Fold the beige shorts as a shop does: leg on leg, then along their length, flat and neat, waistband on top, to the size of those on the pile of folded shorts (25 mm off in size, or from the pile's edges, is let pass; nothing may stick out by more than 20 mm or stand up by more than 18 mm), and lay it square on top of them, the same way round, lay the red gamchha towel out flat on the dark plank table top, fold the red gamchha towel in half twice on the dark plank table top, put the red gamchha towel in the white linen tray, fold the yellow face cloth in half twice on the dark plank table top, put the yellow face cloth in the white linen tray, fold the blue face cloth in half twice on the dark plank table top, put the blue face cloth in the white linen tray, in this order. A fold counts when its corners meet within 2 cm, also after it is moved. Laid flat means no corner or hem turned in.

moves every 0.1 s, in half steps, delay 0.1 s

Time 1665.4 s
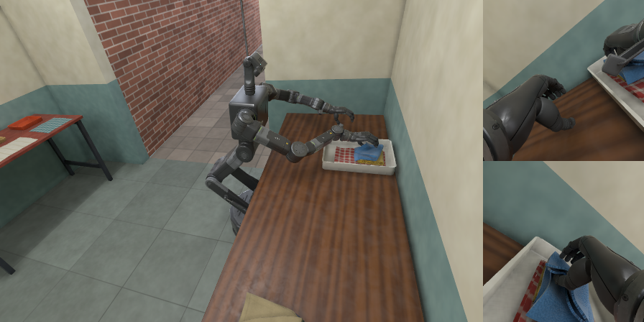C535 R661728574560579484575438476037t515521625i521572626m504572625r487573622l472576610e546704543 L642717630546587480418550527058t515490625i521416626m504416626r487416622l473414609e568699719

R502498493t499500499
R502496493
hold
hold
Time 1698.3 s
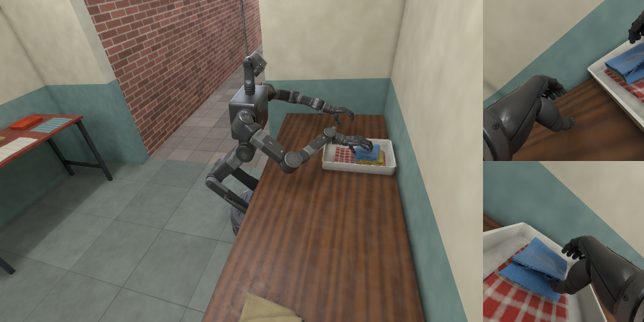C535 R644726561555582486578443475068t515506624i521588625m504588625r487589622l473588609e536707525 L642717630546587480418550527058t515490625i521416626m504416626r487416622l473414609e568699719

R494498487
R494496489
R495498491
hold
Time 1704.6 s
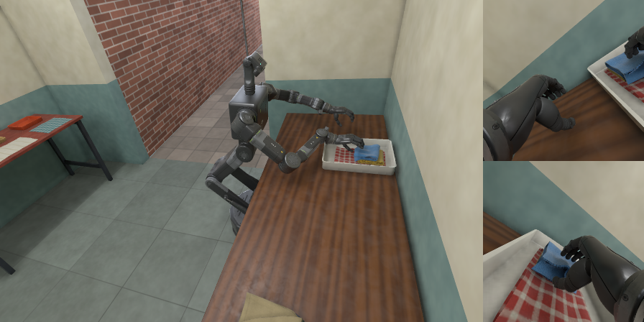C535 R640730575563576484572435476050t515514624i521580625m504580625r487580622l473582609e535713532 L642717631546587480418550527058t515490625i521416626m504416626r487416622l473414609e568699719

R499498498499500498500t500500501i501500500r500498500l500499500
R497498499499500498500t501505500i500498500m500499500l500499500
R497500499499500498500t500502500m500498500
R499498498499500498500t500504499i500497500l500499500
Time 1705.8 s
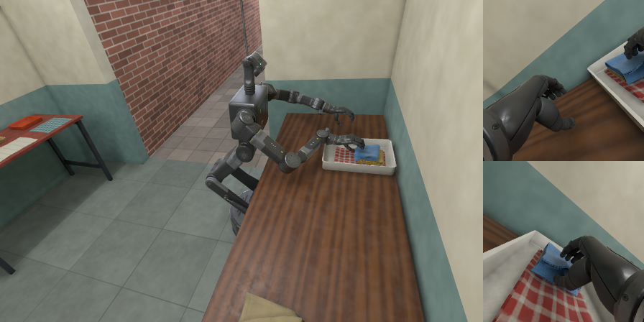C535 R642730574565574483570433477040t515520624i521575625m504575625r487576622l472578609e535713533 L642717630546587480418550527058t515490625i521416626m504416626r487416622l473414609e568699719

R508496493499500498500t500499500i500501500
R509496495
R507496496e508492499
R507494496
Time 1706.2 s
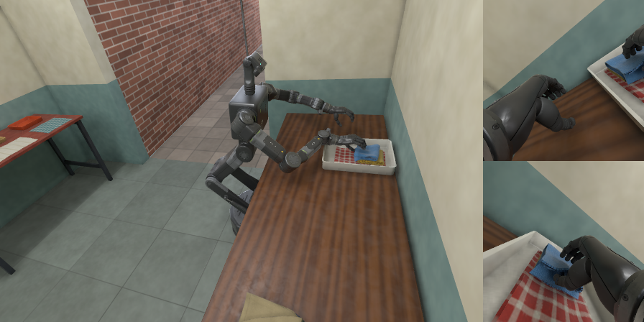C535 R644730574566573483570432478040t515520624i521575625m504575625r487576622l472577609e536713533 L642717630546587480418550527058t515490625i521416626m504416626r487416622l473414609e568699719

R507494496i500499500
R507494496
R505494496
R505494496
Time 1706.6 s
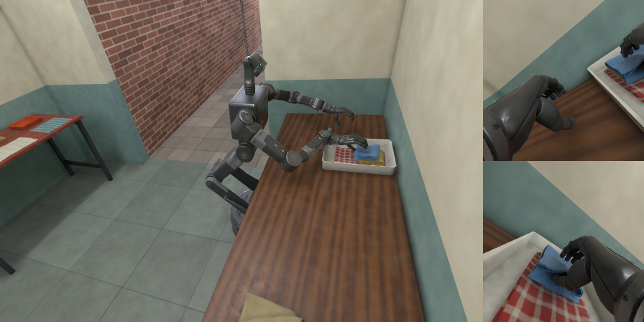C535 R646729573566573482570432478040t515520624i521574625m504575625r487576622l472577609e537711533 L642717630546587480418550527058t515490625i521416626m504416626r487416622l473414609e568699719

R506492498
R508492498
R505492496
R503492497
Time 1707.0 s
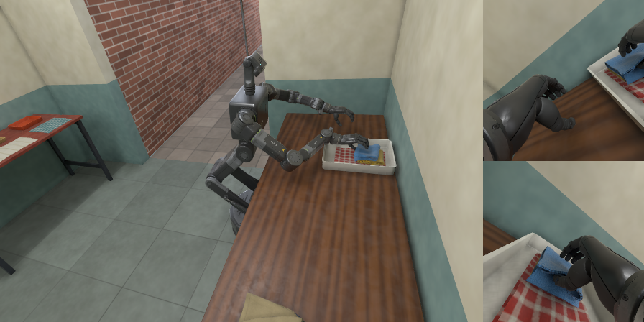C535 R647728573566573482570432478040t515519624i521574625m504575625r487576622l472577609e538711534 L642717631546587480418550527058t515490625i521416626m504416626r487416622l473414609e568699719

R503494497
R501496497
hold
hold
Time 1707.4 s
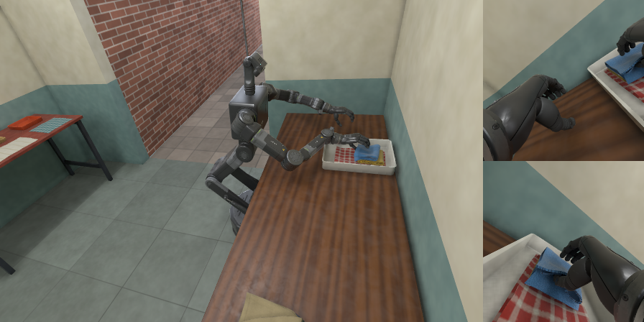C535 R648728572566573482570432478040t515519624i521574625m504575625r487576622l472577609e539710534 L642717631546587480418550527058t515490625i521416626m504416626r487416622l473414609e568699719

R497496499
R497494499
R496490501501500497500
R497488503
R499490503
R499492503
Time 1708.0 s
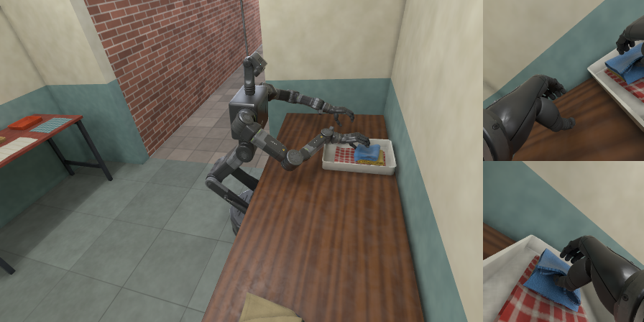C535 R648726573566573483569431477040t515519624i521574625m504575625r487576622l472577609e539710534 L642717630546587480418550527058t515490625i521416626m504416626r487416622l473414609e568699719

R499496503
R499496504
R500498506
R500496506
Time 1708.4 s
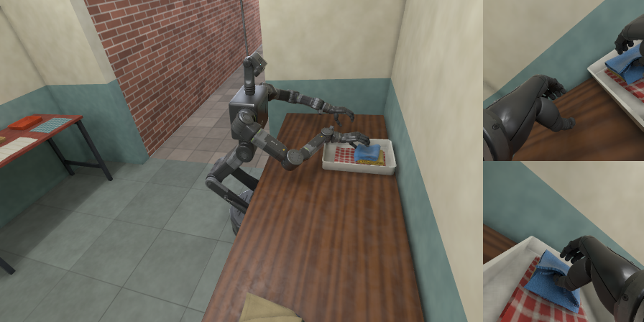C535 R648726573566573483569431477040t515519624i521574625m504575625r487576622l472577609e539710534 L642717630546587480418550527058t515490625i521416626m504416626r487416622l473414609e568699719

R500498506
R501496508
R501496510
R501496510
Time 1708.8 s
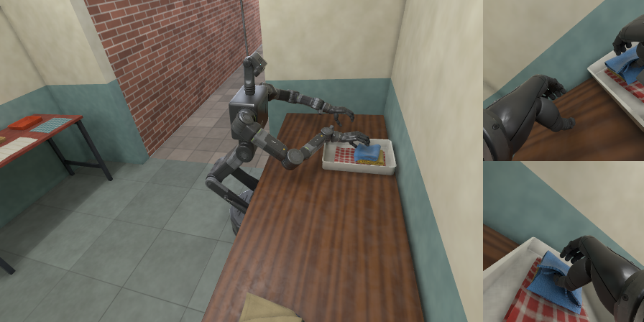C535 R649726575566573483569431477040t515519624i521574625m504575625r487576622l472577609e540710536 L642717630546587480418550527058t515490625i521416626m504416626r487416622l473414609e568699719

R501498510
R501498510
R501498508
R500498506
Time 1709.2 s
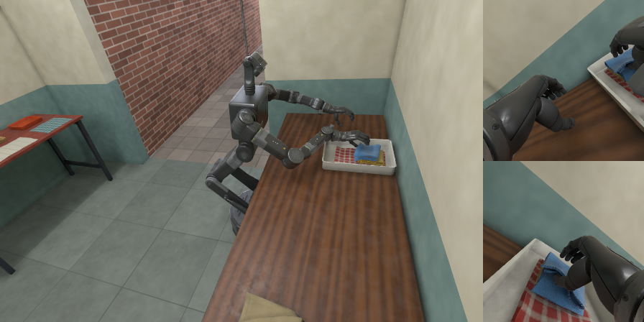C535 R650726577566573483569431477040t515519624i521574625m504575625r487576622l472577609e541710538 L642717631546587480418550527058t515490625i521416626m504416626r487416622l473414609e568699719

hold
hold
hold
R496500501500502500500
R492502502
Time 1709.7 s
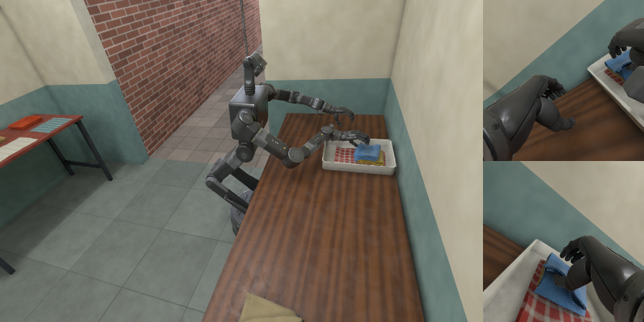C535 R650726578566573483569431477040t515519624i521574625m504575625r487576622l472577609e541710539 L642717630546587480418550527058t515490625i521416626m504416626r487416622l473414609e568699719

R489506504e499500498
R484506503498500501500
R482504502499500503500
R480502504t500498500i500502500m500501500r500501500l500501500
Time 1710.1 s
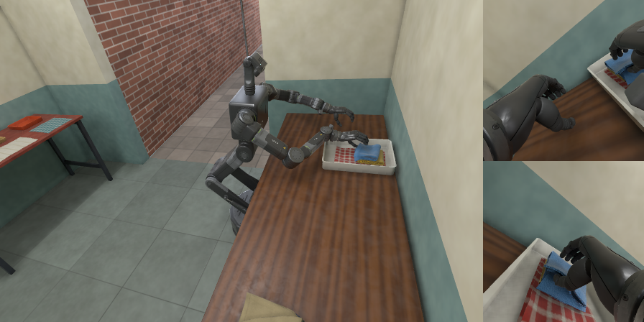C535 R648727579566573482569431477040t515519624i521574625m504575625r487576622l472577609e541710539 L642717631546587480418550527058t515490625i521416626m504416626r487416622l473414609e568699719

R478500503501500504500
R478500503501500504500t500497500i500503500m500502500r500502500l500502500
R479498500501500504500m500502500
R480498498501500504500t500498500i500502500m500503500r500502500l500502500
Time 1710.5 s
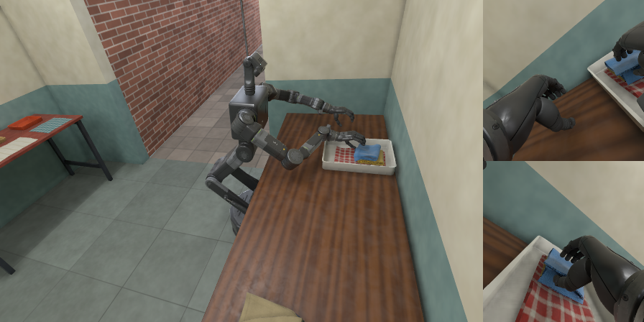C535 R644728580564574482571433477044t515517624i521576625m504576625r487577622l472579609e539712537 L642717630546587480418550527058t515490625i521416626m504416626r487416622l473414609e568699719

R482496495501500504500m500502500
R482496495501500504500t500498500i500502500m500502500r500502500l500503500
R483496493501500504500r500502500
R482496491501500504500t500497500i500502500m500502500r500502500l500502500
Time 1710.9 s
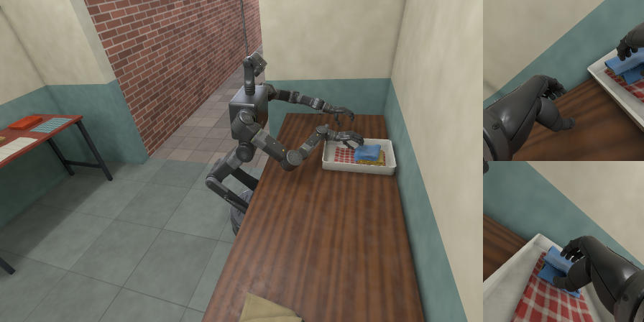C535 R641728579562576483573435476048t515515624i521578625m504579625r487579622l472581610e538712536 L642717630546587480418550527058t515490625i521416626m504416626r487416622l473414609e568699719

R484498488503500503500i500502500m500502500r500502500
R484498488503500503500t500498500i500502500m500502500r500502500l500502500
R487496485501500504500t500498500i500502500m500502500r500502500
R489496485501500504500t500498500i500502500m500502500r500502500l500502500
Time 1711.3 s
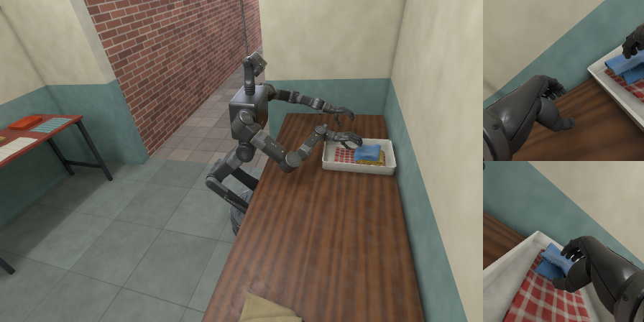C535 R638728578560578484574438475053t514513624i521581625m504581625r487581622l472583610e536713533 L642717630546587480418550527058t515490625i521416626m504416626r487416622l473414609e568699719

R490496482501500504500t501498500i500502500m500502500r500502500
R491498484t501498500i500502500m500502500r500502500l501502500
R491496484501500502500t500498500i500502500m500502500r500502500e497492484
R490498482t500498500i500502500m500502500r500502500l500502500
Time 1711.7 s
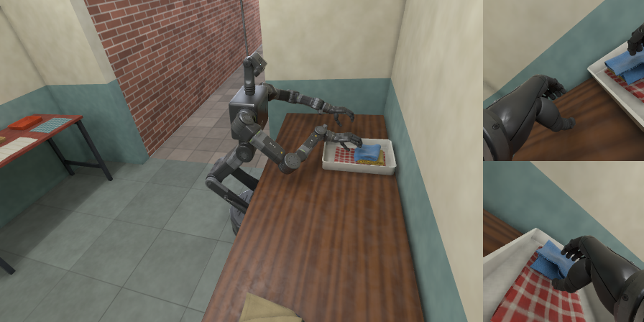C535 R636727575559579484576439475058t515511624i521583625m504583625r487584622l472586609e535713530 L642717630546587480418550527058t515490625i521416626m504416626r487416622l473414609e568699719

R492496482501500502500t500498500i500502500m500502500r500502500
R490498482501500504500t500498500i500502500m500502500r500502500l500502500
R491498480t500498500i500502500
R491498480501500502500t500498500i500502500m500502500r500502500l500501500
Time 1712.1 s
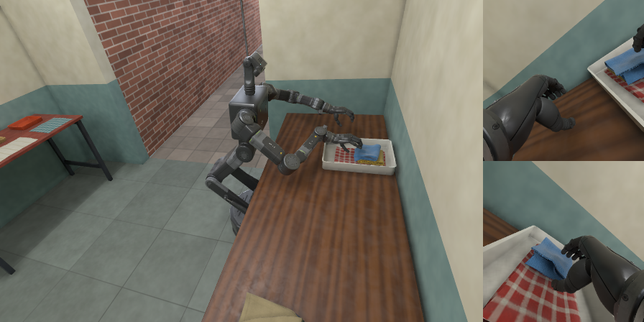C535 R635728572557581485577441475062t515508624i521585625m504586625r487586622l472589609e534712527 L642717630546587480418550527058t515490625i521416626m504416626r487416622l473414609e568699719

R491498480501500502500t500498500l500501500
R491498480t500498500i500502500m500502500r500502500l500502499
R492498482501500502500
R493498485
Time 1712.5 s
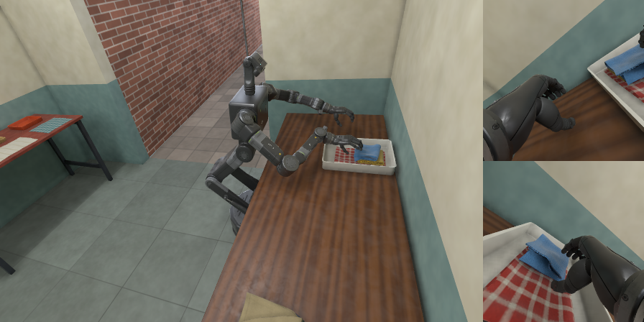C535 R633728568556582485578442475067t515506624i521588625m504588625r487588622l473589609e532711524 L642717630546587480418550527058t515490625i521416626m504416626r487416622l473414609e568699719

hold
R497498497
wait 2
Ri500499500l499503499
R497500499t500501500r500499500l499502499
R497502499m500499500l499503499
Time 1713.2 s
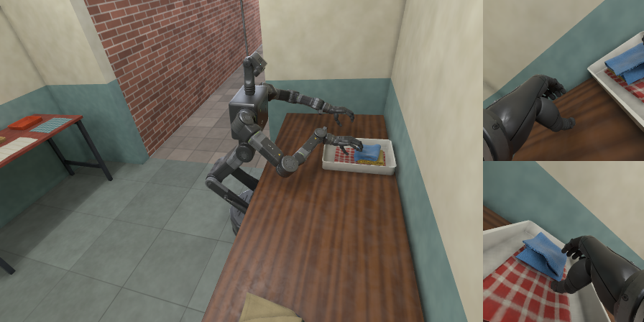C535 R633728566555582485578443475068t515506624i521588625m504588625r487589622l473587610e531711523 L642717631546587480418550527058t515490625i521416626m504416626r487416622l473414609e568699719

R497504499499500498500t500502500i500498500m500498500r500498500l500502499
R497504499t500505500i500497500
R497504499501500497500t500501500i500498500m500498500
R497504499501500497500l499500500
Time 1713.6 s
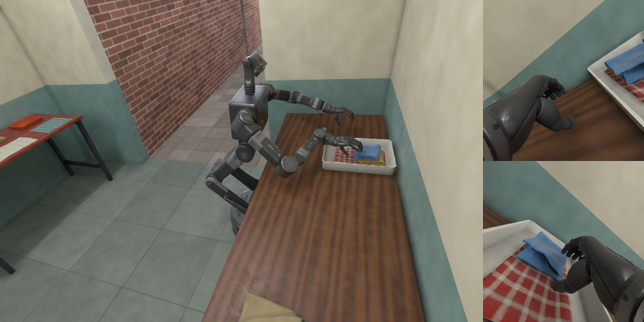C535 R633729566556581485577442475064t515508624i521586625m504587625r487587622l474586610e530712523 L642717631546587480418550527058t515490625i521416626m504416626r487416622l473414609e568699719

R499504498t500501500m500499500r500499500l499502499
R499504498499500498500t500501500m500499500
R497502499r500498500
R497502499499500498500t500505500i500497500m500498500l499503499
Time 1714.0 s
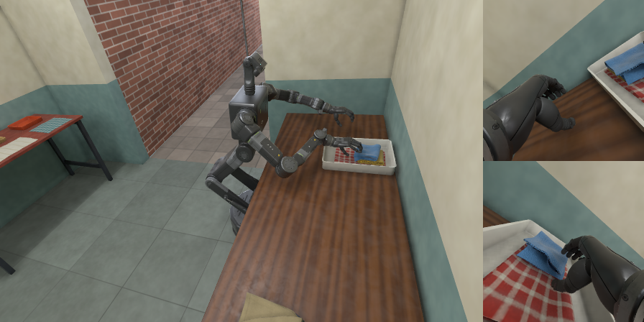C535 R633730566557581485577441475062t515509624i521585625m504586625r487586622l473584611e530713523 L642717630546587480418550527058t515490625i521416626m504416626r487416622l473414609e568699719

R497502499499500498500t500501500i500498500r500498500l499504499
R499504498499500498500t500504500i500497500l499502499
Rt500499500i500499500l499504499
R499502498499500498500m500499500r500499500l499501499
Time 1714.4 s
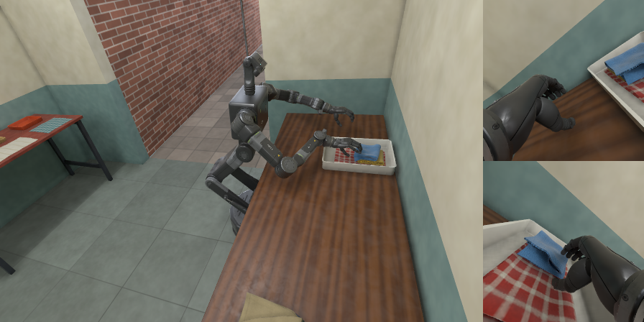C535 R633731566558580485576440475057t515512624i521583625m504584625r487584622l473585610e529713523 L642717630546587480418550527058t515490625i521416626m504416626r487416622l473414609e568699719

R497500499499500496500t500499500m500499500r500498500l499504499
R497502499i500499500m500498500l500499499
R499500498t500501500m500498500l500503499
R499502498t500505500i500498500m500499500l500498499
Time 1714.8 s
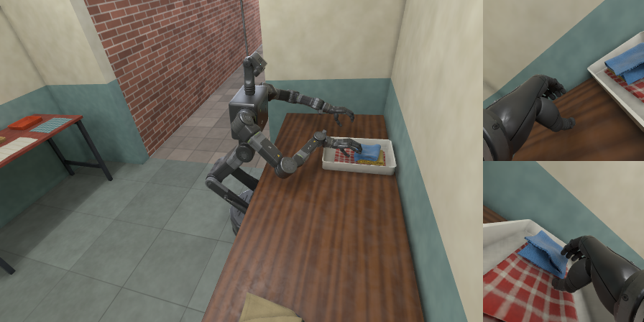C535 R633731566559579484575439475056t515511624i521582625m504583625r487582622l473586610e529714524 L642717630546587480418550527058t515490625i521416626m504416626r487416622l473414609e568699719

R499500498499500498500t500502500m500499500r500499500l500500499
R499500498t500503500i500498500m500498500l500497499
R499500498t499500500r500498500l500499500
R499502498501500497500t499500500l500498500
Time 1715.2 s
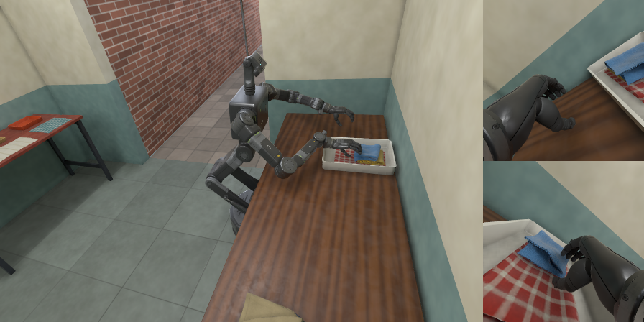C535 R634732566560579484575438476052t515514624i521580625m504581625r487582622l473584609e529714524 L642717630546587480418550527058t515490625i521416626m504416626r487416622l473414609e568699719

Rt500499500r500498500l500498500
R501500497499500498500t501500500i500499500m500499500
Rt501502500i500498500m500498500r500498500l500498500
R503498497499498498500t500505500i500498500m500499500l500499500e504494499
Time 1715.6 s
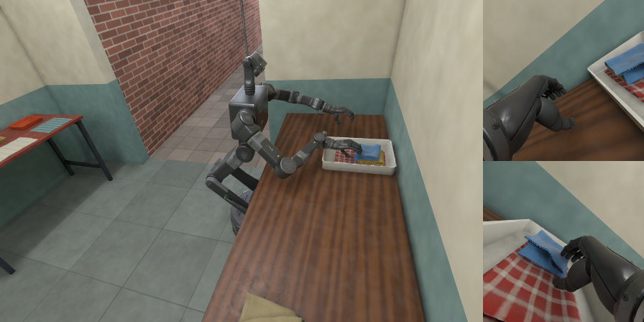C535 R634733565561578484574437475051t515514624i521579625m504580625r487580622l473581609e529714524 L642717630546587480418550527058t515490625i521416626m504416626r487416622l473414609e568699719

R505498496t500502500i500498500m500498500l500499500e503494497
R507498496499500496500t500503500i500498500l500499500e504496501
R507500496t500499500i500499500
R507498496
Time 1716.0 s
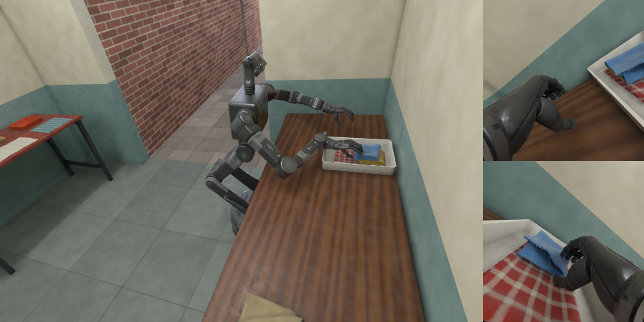C535 R635733565562577484573436476045t515517624i521577625m504577625r487578622l473580609e529714524 L642717630546587480418550527058t515490625i521416626m504416626r487416622l473414609e568699719

R507496496
R508492498
R507492496
R507490496
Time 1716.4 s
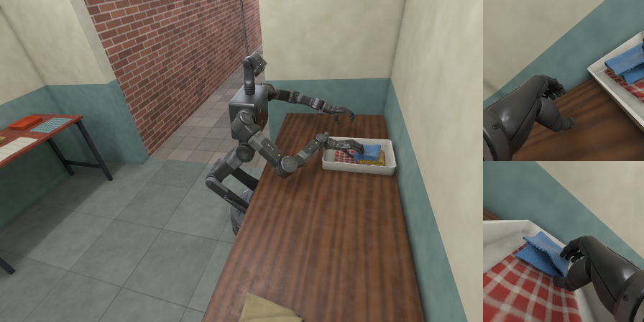C535 R637732564562577484573436476045t515517624i521577625m504577625r487578622l473580609e530713524 L642717630546587480418550527058t515490625i521416626m504416626r487416622l473414609e568699719

R507490496
R505488496
R505490496
R503490497
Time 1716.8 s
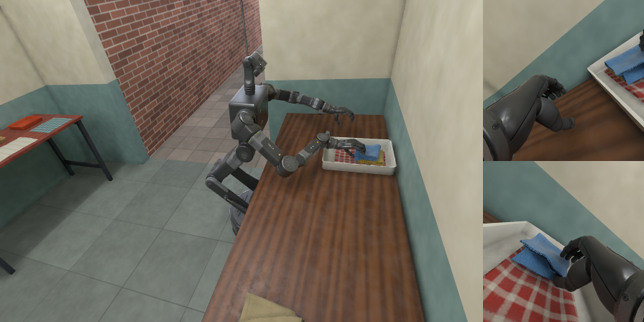C535 R639731564562577484573436476045t515517624i521577625m504577625r487578622l473580609e531712525 L642717630546587480418550527058t515490625i521416626m504416626r487416622l473414609e568699719

hold
R499494498
hold
hold
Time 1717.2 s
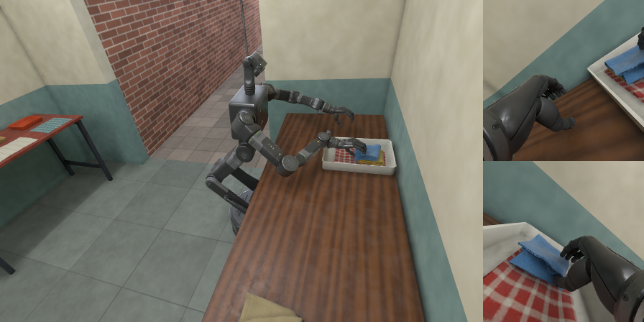C535 R640730563562577484573436476045t515516624i521577625m504577625r487578622l473580609e532712525 L642717630546587480418550527058t515490625i521416626m504416626r487416622l473414609e568699719

hold
R499498498
R501496497
R503496497
R503496497
R503496495
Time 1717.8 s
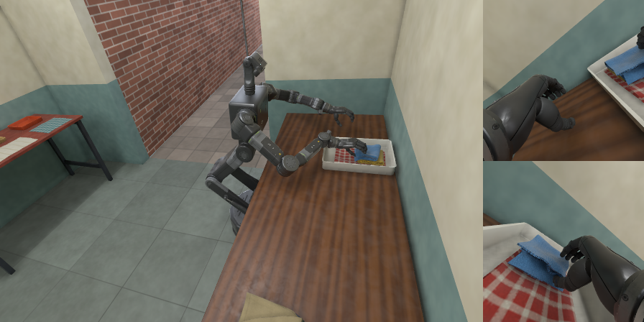C535 R640730563562577484573436476045t515516624i521577625m504577625r487578622l473580609e532712525 L642717630546587480418550527058t515490625i521416626m504416626r487416622l473414609e568699719

R503494495
hold
hold
hold
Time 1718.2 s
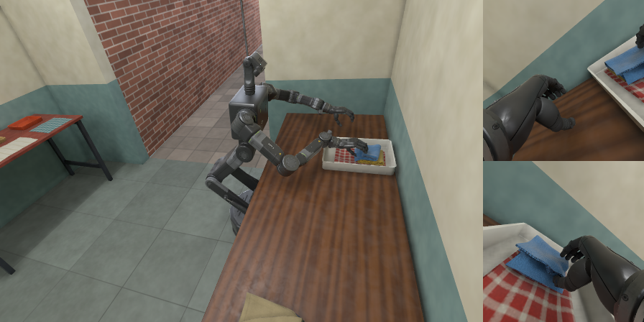C535 R641729563562577484573436476046t515516624i521577625m504577625r487578622l473580609e532711525 L642717630546587480418550527058t515490625i521416626m504416626r487416622l473414609e568699719

Rr500497500l500498500
R496500499t500505500i500497500m500499500r500493500l500494500
R494500500499500498500t500502500i500498500m500498500r500498500l500498500
R494502500t500503500m500499500r500496499l500496500
R494500500t500507499i500496500m500497500r500496500l500496500
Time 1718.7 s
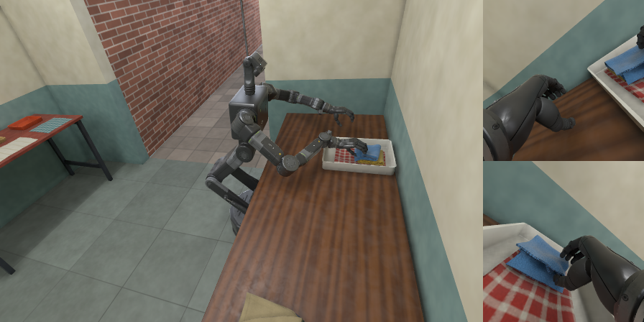C535 R641729563563576484573435476041t515519625i521575625m504576625r487574622l473576609e532711525 L642717630546587480418550527058t515490625i521416626m504416626r487416622l473414609e568699719

R494500500499500498500t500504500i500495500m500495500r500496500
R494500500t500504500i500495500m500495500
R494502500t500503500i500495500m500495500r500497500l500497500
R494502500t500501500i500499500m500499500r500495500l500495500
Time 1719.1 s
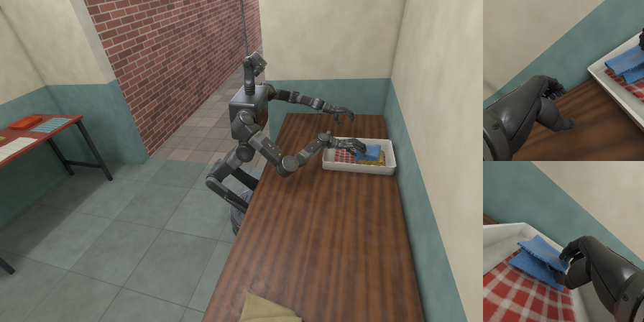C535 R640730563563576483572435477031t515524624i521569625m504571625r487570622l472572609e531712525 L642717630546587480418550527058t515490625i521416626m504416626r487416622l473414609e568699719

R492502501499500498500t500507498i500496499m500498499r500495500l500495500
Rt501512497i500494498m500497499r500496500l500496500
R494500500t501513497i500493498m500496499
R494500500
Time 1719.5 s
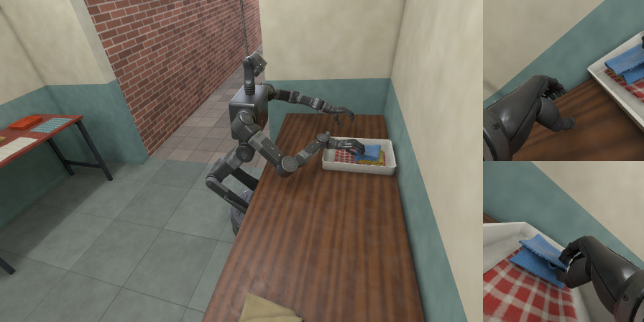C535 R639731563564575483572434477017t516533622i521563624m504567625r487564622l472566609e530713525 L642717630546587480418550527058t515490625i521416626m504416626r487416622l473414609e568699719

R492502501499500498500t500505499i500497500m500497500r500498500l500498500
Ri500497500
R494500500t500503500m500498500r500497500l500498500
R494498500t500503500i500497500m500497500r500497500l500497500
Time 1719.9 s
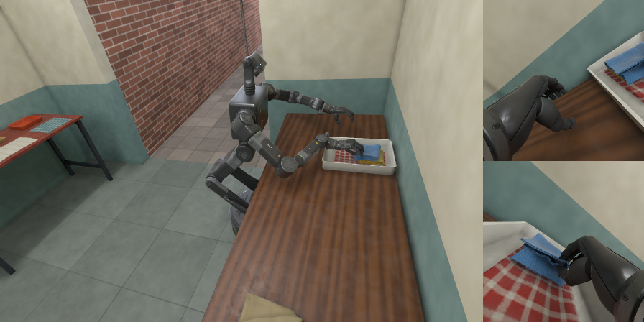C535 R638731563564575483571433477008t516539621i521560624m504564624r487562622l472564609e530714524 L642717630546587480418550527058t515490625i521416626m504416626r487416622l473414609e568699719

R494500500499500498500t500504499i500497499
Rt500504499i500495499m500497499r500498500l500497500
Rt500505499m500497499r500498500
hold
